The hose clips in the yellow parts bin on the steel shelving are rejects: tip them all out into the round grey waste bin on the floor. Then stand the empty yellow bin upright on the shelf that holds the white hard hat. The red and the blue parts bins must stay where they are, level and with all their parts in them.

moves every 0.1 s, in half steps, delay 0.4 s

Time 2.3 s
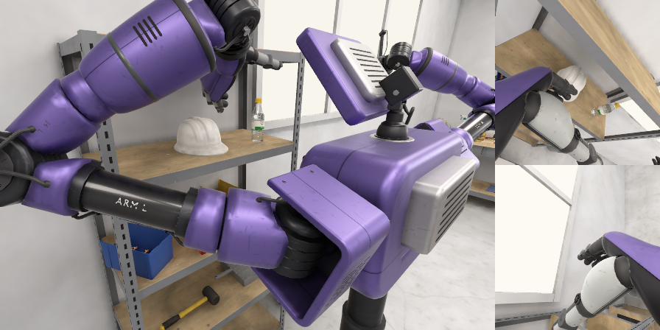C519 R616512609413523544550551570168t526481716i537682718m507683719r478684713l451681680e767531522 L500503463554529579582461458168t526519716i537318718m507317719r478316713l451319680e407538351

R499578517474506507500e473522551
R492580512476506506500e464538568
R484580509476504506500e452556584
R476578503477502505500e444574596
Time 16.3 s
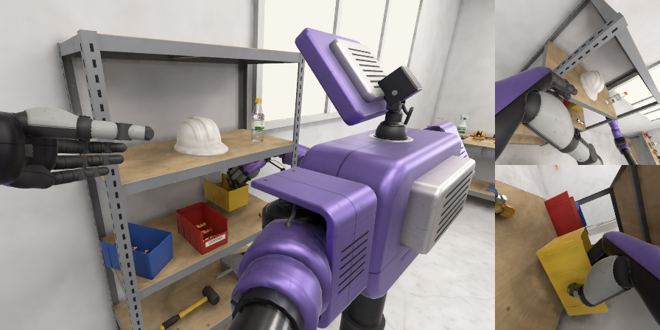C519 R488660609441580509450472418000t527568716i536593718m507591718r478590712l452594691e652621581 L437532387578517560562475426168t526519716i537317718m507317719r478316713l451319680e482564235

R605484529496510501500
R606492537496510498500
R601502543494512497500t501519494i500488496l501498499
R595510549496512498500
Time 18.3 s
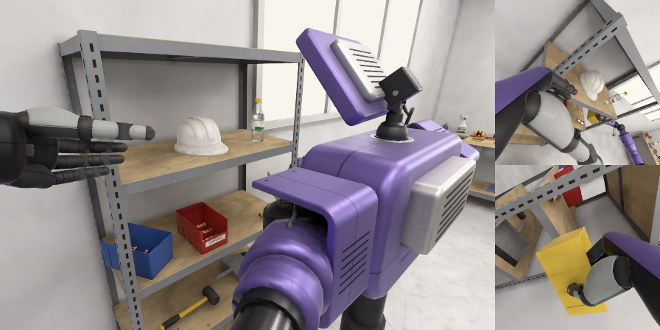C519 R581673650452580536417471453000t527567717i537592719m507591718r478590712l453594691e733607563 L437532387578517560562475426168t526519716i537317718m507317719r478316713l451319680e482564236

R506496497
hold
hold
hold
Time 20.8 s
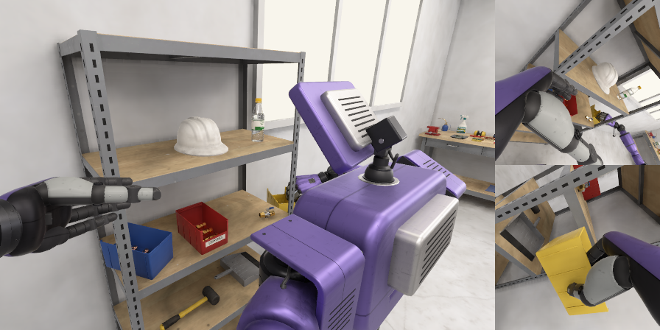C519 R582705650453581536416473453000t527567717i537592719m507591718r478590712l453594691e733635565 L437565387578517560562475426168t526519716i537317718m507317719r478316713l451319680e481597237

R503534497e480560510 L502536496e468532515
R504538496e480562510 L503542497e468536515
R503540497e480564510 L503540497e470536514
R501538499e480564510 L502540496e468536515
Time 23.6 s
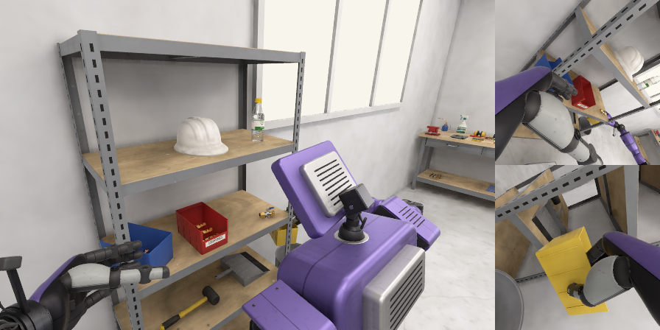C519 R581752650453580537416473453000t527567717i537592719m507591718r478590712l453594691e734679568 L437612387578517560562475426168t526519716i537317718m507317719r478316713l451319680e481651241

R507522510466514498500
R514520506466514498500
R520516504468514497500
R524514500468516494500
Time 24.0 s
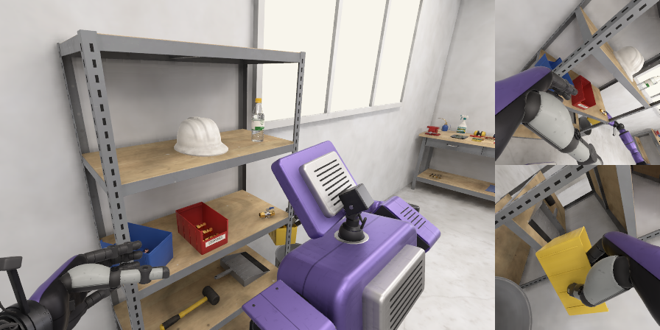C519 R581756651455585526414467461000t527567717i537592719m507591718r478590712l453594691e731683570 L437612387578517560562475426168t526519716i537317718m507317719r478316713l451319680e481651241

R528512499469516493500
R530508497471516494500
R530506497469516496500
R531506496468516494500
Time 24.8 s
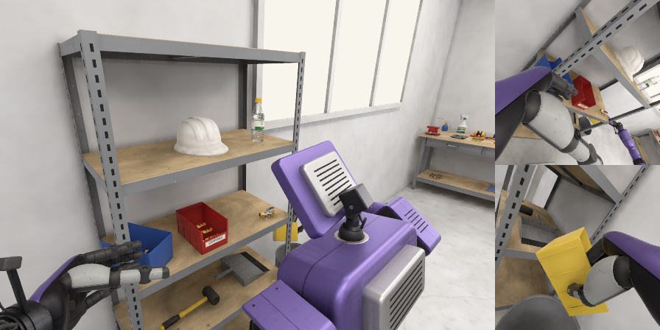C519 R591765650464592486407464500000t527567717i537592719m507590718r478589712l453593691e723687574 L437612387578517560562475426168t526519716i537317718m507317719r478316713l451319680e481651241

R524506494468514497500
R524506494468514497500
R524506494468514497500r500500501
R522508494467514500500
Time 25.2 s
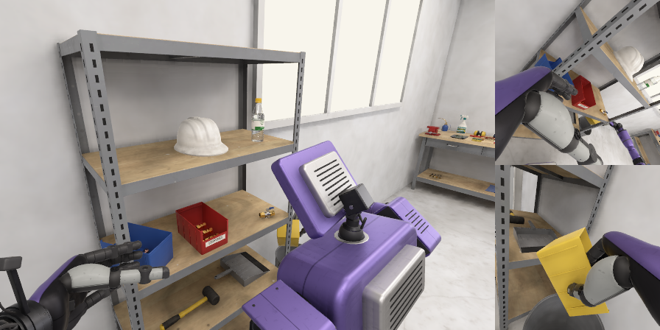C519 R597766648466588466406471519000t527567717i536592719m508590717r478589712l452592691e722687574 L437612387578517560562475426168t526519716i537317718m507317719r478316713l451319680e481651241

R522508494469514501500t501519494r500499500
R522510494467514503500
R520510495467514505500
R519510494467512505500
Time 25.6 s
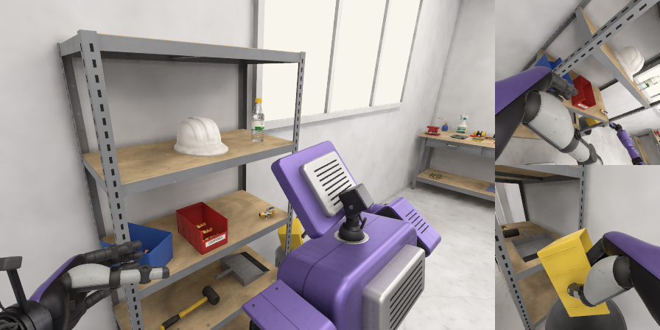C519 R602768645463577448409480536000t527567716i536593719m508590717r478588712l452592691e720689575 L437612387578517560562475426168t526519716i537317718m507317719r478316713l451319680e481651241

R519510494467512508500
R517508495467512511500
R519510494470510514500
R517508495469510517500
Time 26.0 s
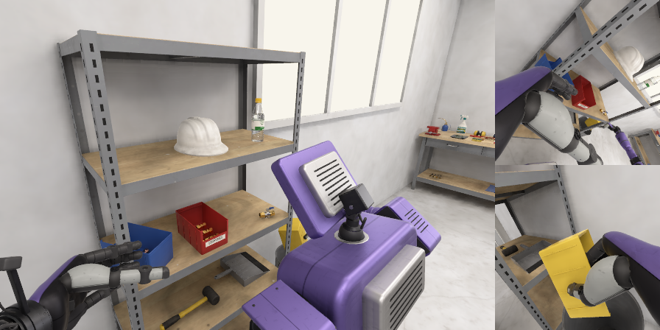C519 R605769644455561435414489550000t527567717i536594719m508589717r478587712l452592691e718693574 L437612387578517560562475426168t526519716i537317718m507317719r478316713l451319680e481651241

R517506495469510520500i499482493m500499500r500499500
R519506494472510523500
R517506492475510526500
R516504491476510527500
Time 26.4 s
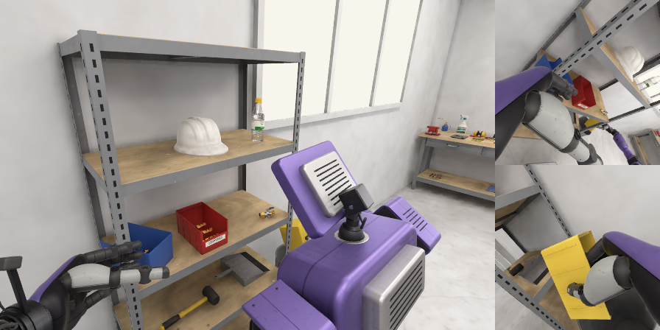C519 R608770643444539427420495560000t527568717i536595719m508588717r478587712l452592691e715700573 L437612387578517560562475426168t526519716i537317718m507317719r478316713l451319680e481651241

R515502489479510530500
R516500488480510532500
R515500487481510533500t499517494i499482493r500501500
R513500485484510533500
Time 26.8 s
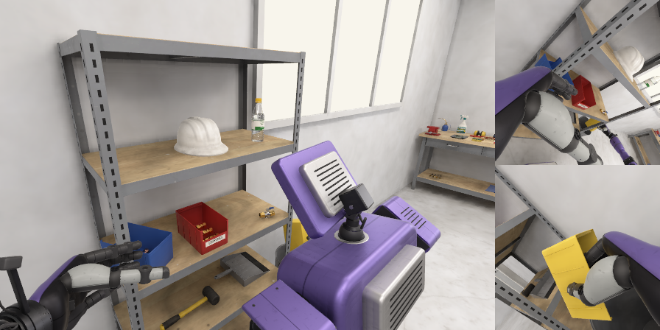C519 R611770643432514428427496568000t527568717i536595720m508588717r478587712l452592691e711710570 L437612387578517560562475426168t526519716i537317718m507317719r478316713l451319680e481651241

R509498486486508532500
R508498488490506528500
R505498488492504521500m500499499r500499500
R502498487495502515500
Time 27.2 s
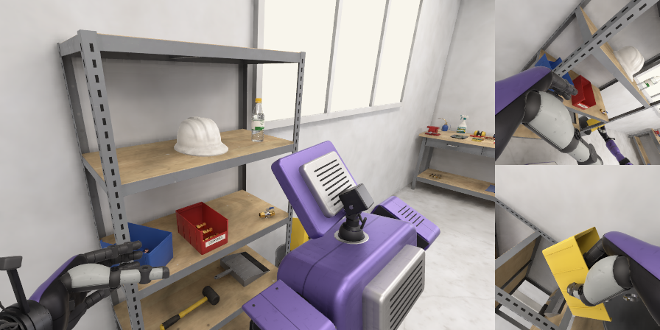C519 R615769642426488434435491575000t528567717i536595720m508588717r478587712l452592691e706721565 L437612387578517560562475426168t526519716i537317718m507317719r478316713l451319680e481651241

hold
R497494494501500504500
hold
R500492494
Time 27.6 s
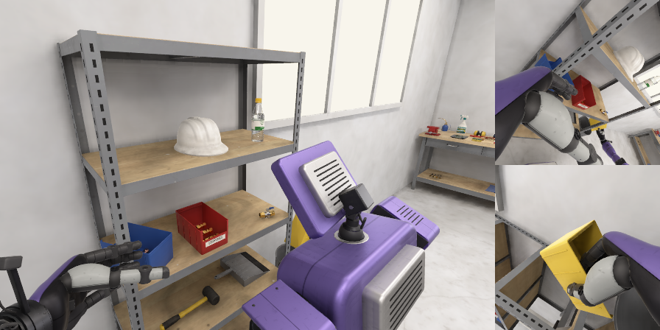C519 R616769641425471440441487580000t527567717i537594719m508588717r478587712l452592691e700730561 L437612387578517560562475426168t526519716i537317718m507317719r478316713l451319680e481651241

hold
hold
hold
hold
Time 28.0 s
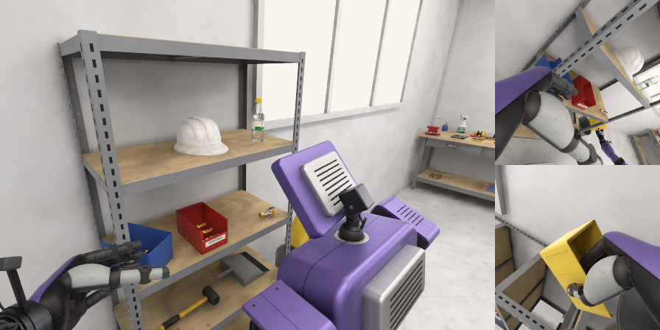C519 R616769641426469441442486580000t527567717i537594719m508588716r478586712l452592691e697732561 L437612387578517560562475426168t526519716i537317718m507317719r478316713l451319680e481651241

hold
hold
R500488494e467500511 L503494497
R499474496e468486510 L504480496e474478507
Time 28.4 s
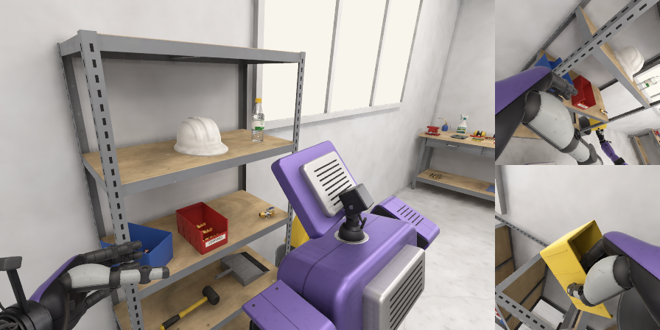C519 R616769641426469440442486580000t527567717i537594719m508588716r478586712l452592691e697732561 L437612387578517560562475426168t526519716i537317718m507317719r478316713l451319680e481651241

R500456497e466470510 L505464493501500501500e473464506
R502444496503500500500e470460508 L503452494e470452506
R500440494e476458506 L502446496e467448508
R500446494503500500500e471460507 L501450499e467448508
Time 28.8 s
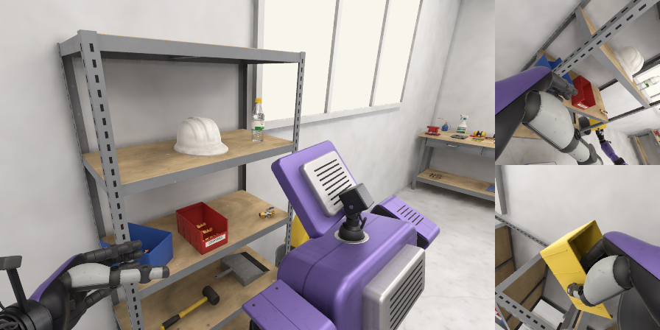C519 R616768641426469440442486580000t527567717i537594719m508588716r478586712l452592691e698732561 L437611387578516560562475426168t526519716i537317718m507317719r478316713l451319680e481651241

R500452494e460464509 L501456499e470452508
R503456494e451466512 L500462497e471454507
R502456493e451464512 L502460496e473452506
R502454493e451464512 L503458497e471450507
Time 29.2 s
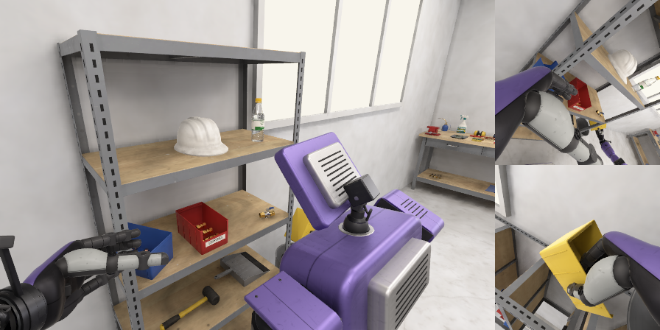C519 R616757641426469440442485580000t527567717i537594719m508588716r478586712l452592691e699723560 L437601386578517560562476425168t526519716i537317718m507317719r478316713l451319680e480643240

R499454493e448464514 L501460499e471450507
R499456493501498501500e445464514 L500462500e470450508
R500462492e437468517 L499466499e473454509
R502476490e410472522 L500480497e474460507
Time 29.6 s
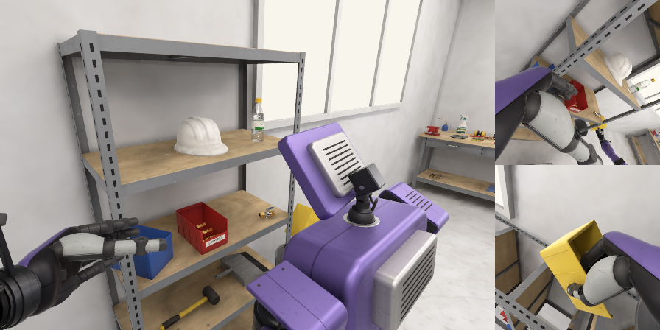C519 R616748641426469440442485580000t527567717i537593719m508588716r478586712l452592691e698714560 L437592386578517560562476425168t526519716i537317718m507317719r478316713l451319680e479635240

Re412486522
R499492490 L501500499
hold
hold
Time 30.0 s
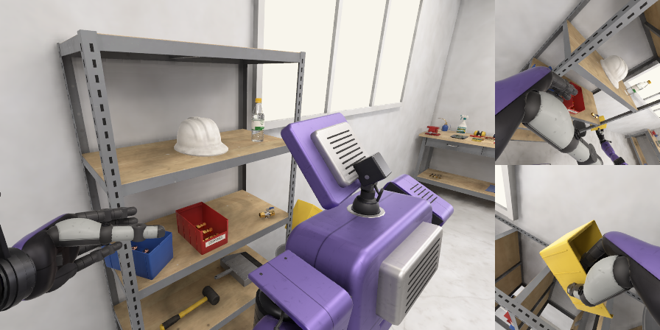C519 R616741640426469440441485580000t527567717i537593719m508588716r478586712l452592691e696705560 L437584387578517560562476425168t526519716i537317718m507317719r478316713l451319680e478626239

hold
R501494472509498498500
R502502452514496495500
R506504444514496495500
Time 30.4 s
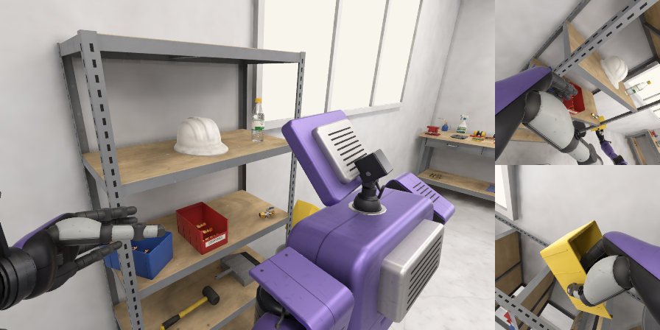C519 R616741641426469440441485580000t527567717i537593719m508588716r478586712l452592691e689704562 L437585387578517560562476426168t526519716i537317718m507317719r478316713l451319680e479624239

R506506444516496494500
R511508428522494491500t499518494i499483493m500499500r500501500
R517512409526492490500
R524514398527492489500
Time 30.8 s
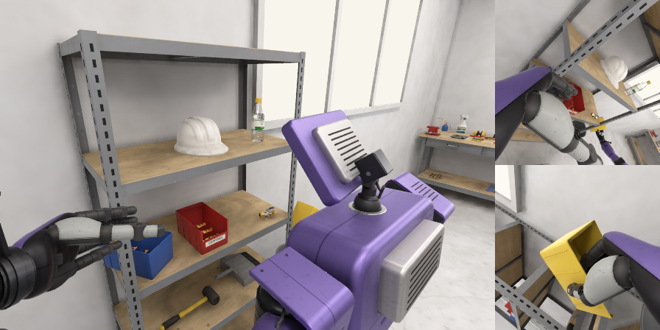C519 R616743634427475436439482577000t527567717i537593719m508588716r478586712l452592691e696703560 L437584387578517560562476425168t526519716i537318718m507317719r478316713l451319680e479624239

R525514396525492489500
R522516396523492490500
R519516396523492493500
R514514396522494494500r500499500
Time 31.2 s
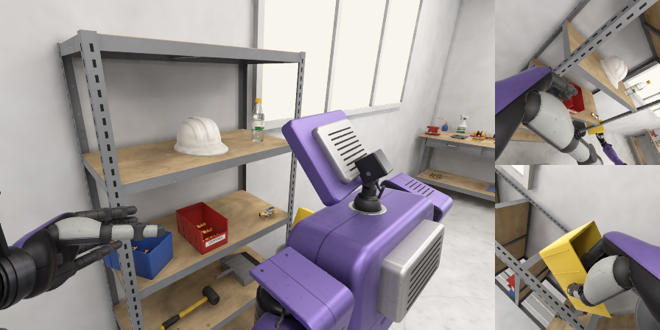C519 R618747617430492429433474570000t527567717i537593719m508588717r478587712l452592691e714699554 L437584387579517560562476425168t526519716i537318718m507317719r478316713l451319680e479624239

R508514396519494494500
R500514392517492495500
R493510393519492497500e531478480
R484508393520494498500
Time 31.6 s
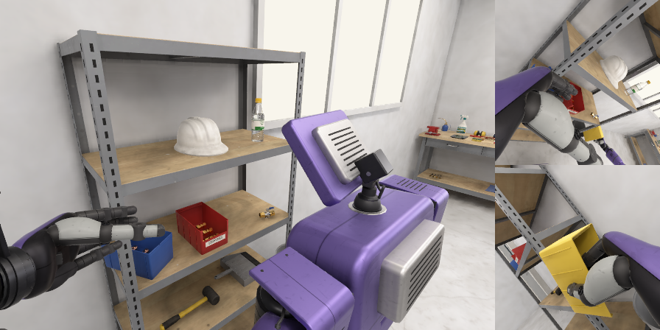C519 R622752595433511426427469561000t527567717i537593719m508588717r478587712l452592691e734688547 L437584387579517560562476425168t526519716i537317718m507317719r478316713l451319680e479624239

R476504393520496498500
R466500396521496500500
R460496399521496500500
R453494403524496500500
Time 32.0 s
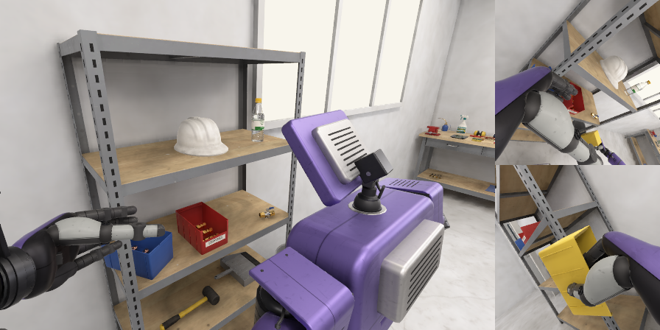C519 R620757572437526427423466554000t527567717i537593719m508588717r478586712l452592691e747676542 L437584387578517560562476425168t526519716i537317718m507317719r478316713l451319680e479624239

R447492405525498501500
R442488406527500503500
R437486409528502501500
R432486413530502503500e504530475
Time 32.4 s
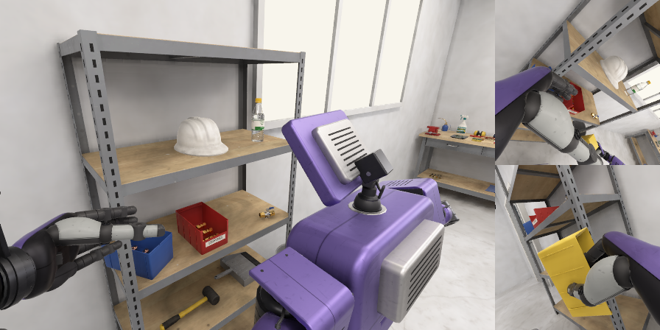C519 R612759550440540431421460546000t527567717i537593719m508589717r478586712l452592691e754667540 L437584387578517560562476425168t526519716i537317718m507317719r478316713l451319680e479624239

R429486416531502504500e499548469
R428486420529502506500t499517495i498483493m500496498r500501500e494556470
R426484421529502506500e487562474
R425482423528502507500e478568479
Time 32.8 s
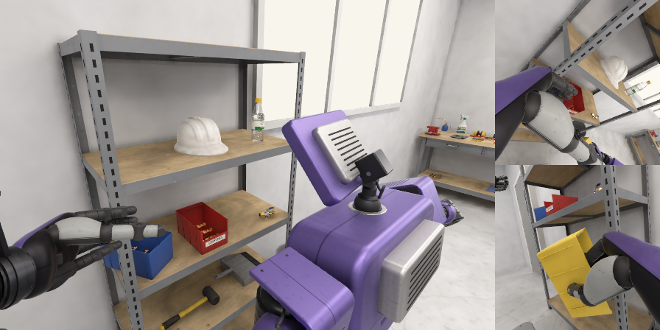C519 R598759531442555440419453536000t527567717i537593719m507589718r478586712l452592691e757664538 L437584387578517560562476425168t526519716i537317718m507317719r478316713l451319680e479624239

R424480425526500508500e469570487
R429478430525500507500r500498499e460566498
R433476434522498507500t503521492i500488495m500497498e456560510
R441478440521498508500
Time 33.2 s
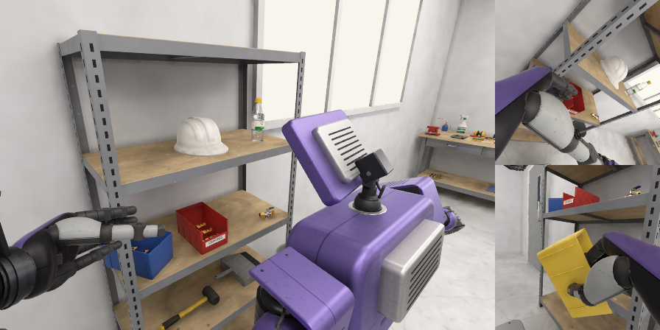C519 R581758515442567454419447524000t526567717i536593719m507590718r478587712l452592691e756672533 L437584387578517560562476426168t526519716i537317718m507317719r478316713l451319680e479624239

R449478449518496508500
R453478454515494508500
R453478457514494506500
R454478458514492506500e436532542
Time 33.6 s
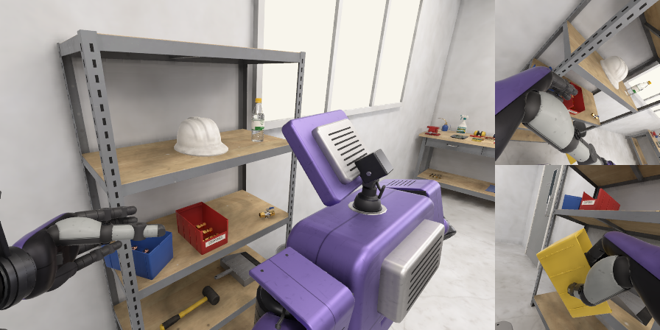C519 R565756501442574467419442513000t526568716i536594719m507590718r478587712l452592691e749683534 L437584387578517560562476426168t526519716i537317718m507317719r478316713l451319680e479624239

R455476460514492506500e436530539
R455476460512490505500e432532535
R451474458515488505500e423532537
R444470453518486505500t501519493r501499500e412534539
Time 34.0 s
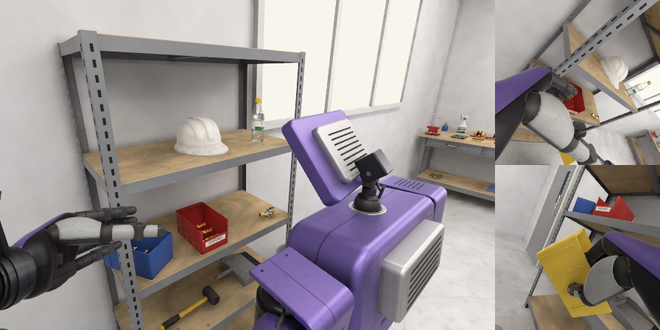C519 R554754492442578475420440502000t527568716i537594719m507591718r478587712l452592691e739689541 L437584387578517560563476426168t526519716i537317718m507317719r478316713l451319680e479624239

R439464453521486505500e400538539
R433458450522482504500e386538541
R428452450525478504500e373536539
R425442452528476504500e365530536
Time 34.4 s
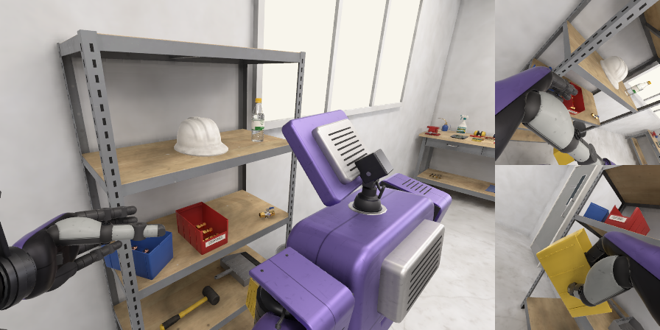C519 R543750484442580482421440489000t527568716i537594719m507591718r478588712l452592691e725696548 L437584387578517560562476426168t526519716i537317718m507317719r478316713l451319680e479624239

R427438458527474503500e364524529
R428432462525474504500e364518523
R429424467524476505500e366514516
R435416470524478505500e370514502
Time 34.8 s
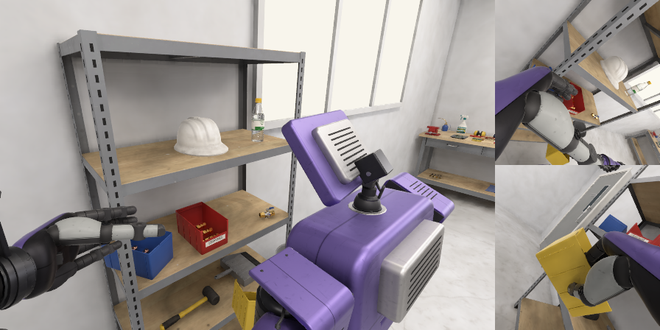C519 R528742474444582492423445467000t527568716i537594719m507591718r479588713l452592691e702706554 L437584387578517560562476426168t526519716i537317718m507317719r478316713l451319680e479624239

R440406473521480505500e373508496
R447402475518482505500e376482512
R454404479512486505500r500497498l501499500
R468420486508492506500
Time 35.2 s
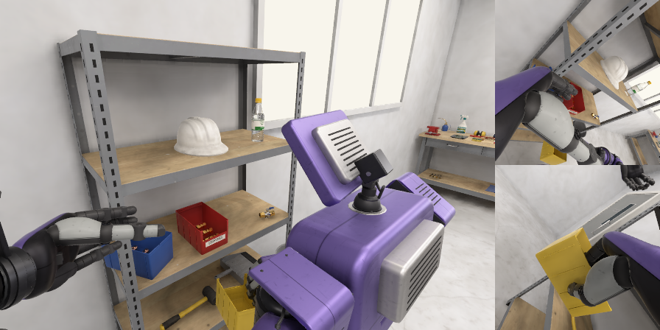C519 R512728468445584501431455443000t527568716i537594719m507591718r478589713l452592691e671713557 L437584387578517560562476426168t526519716i537317718m507317719r478316713l451319680e479624239

R482442489504494504500
R493470493
R499488496
L503498497
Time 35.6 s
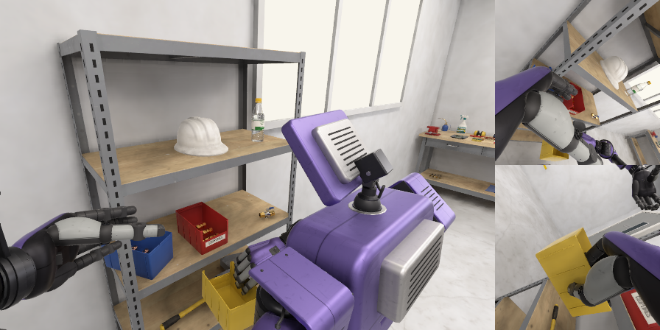C519 R501709464444583506439464429000t527568716i537594719m507591718r478589713l452593691e641710559 L437584387578517560562476426168t526519716i537317718m507317719r478316713l451319680e479624239

R503496497497500506500
hold
R501498499497500503500
hold
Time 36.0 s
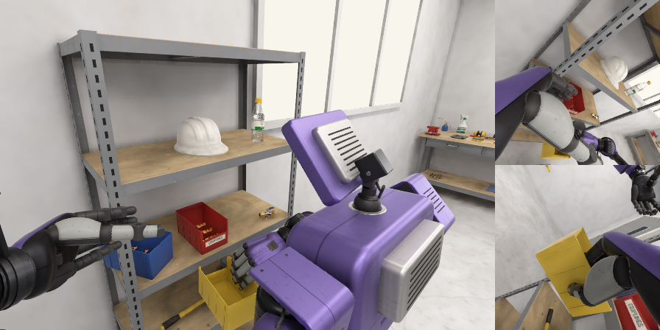C519 R499703463443582506441465427000t527568716i537594719m507591718r478589712l452592691e633705561 L437584387578517560562476426168t526519716i537317718m507317719r478316713l451319680e479624239

hold
hold
Rt500518494r501496498
R502498496
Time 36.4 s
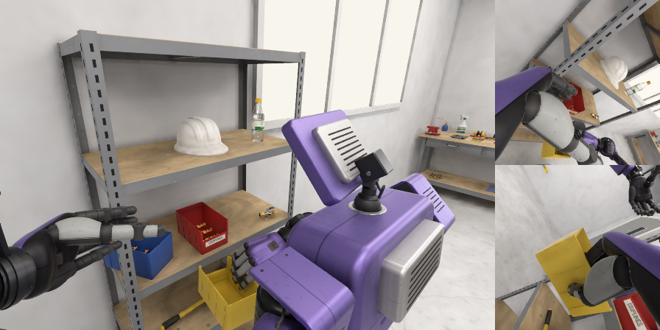C519 R499703463442581505441463428000t527568716i537594719m507591718r478589712l452592691e635706561 L437584387578517560562476426168t526519716i537317718m507317719r478316713l451319680e479624239

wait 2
R503494497
R501474501499498501500
R503448506499492501500
R504418513499488501500
R506398516497486503500
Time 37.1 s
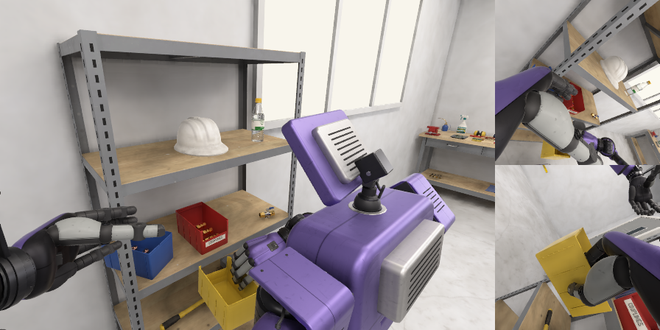C519 R499704463442581505441463428000t527568716i537594719m507591718r478589712l452592691e635707561 L437584387578517560562476426168t526519716i537317718m507317719r478316713l451319680e479624239

R510388518497488503500
R513386518500490503500
R518388516500492503500
R520388517500494503500
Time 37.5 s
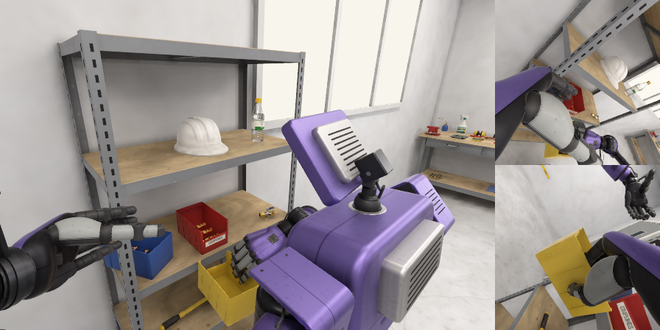C519 R499694465442581502445463425000t527568716i537594719m507591718r478588712l452592691e631699567 L437584387578517560562476426168t526519716i537317718m507317719r478316713l451319680e479624239

R525390515501496504500
R526390514503498503500e490430525
R528390510503500503500
R526388508503500503500
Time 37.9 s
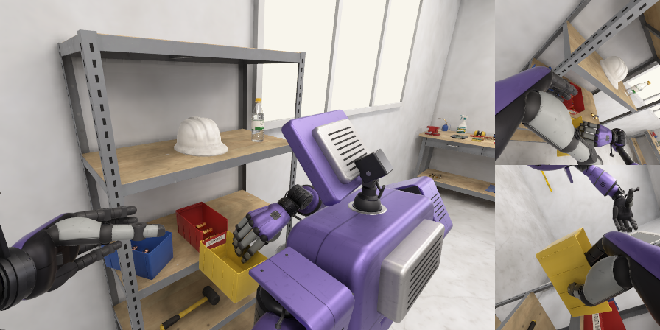C519 R502670469441580497453462420000t527568716i537594719m507591718r478588712l452592691e627679577 L437584387578516560562476426168t526519716i537317718m507317719r478316713l451319680e479624239

R526388508503500503500
R527388506501500504500
R525388504503502503500
R524388505503504503500
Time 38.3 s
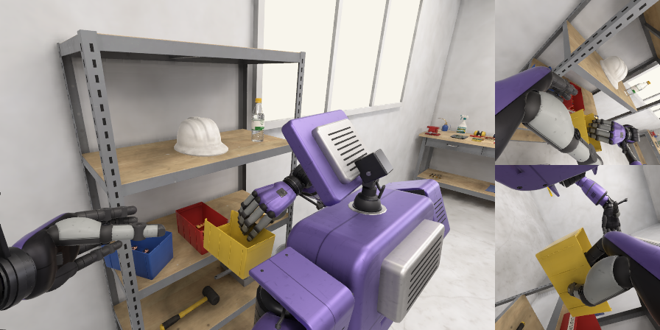C519 R507647472439579497456463418000t527568716i537594719m507591718r478588712l452592691e623662584 L437584387578517560562476426168t526519716i537317718m507317719r478316713l451319680e479624239

R521386505501504501500
R519386507501504501500
R514384509501506501500
R509384510501508499500
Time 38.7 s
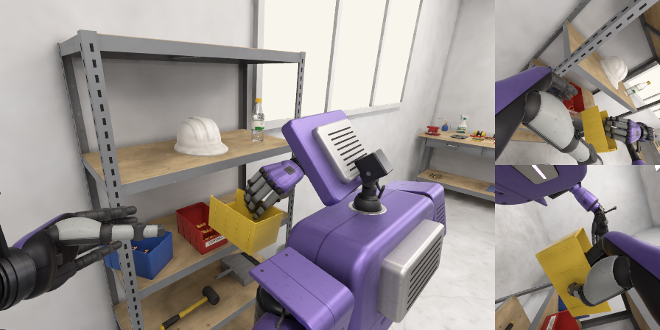C519 R513624474438578499456464417000t527568716i537594719m507591718r478589712l452592691e620643588 L437584387578517560562476425168t526519716i537317718m507317719r478316713l451319680e479624239

R505382512500508497500
R501382516500508497500
R496384520500510497500
R491388519500512497500
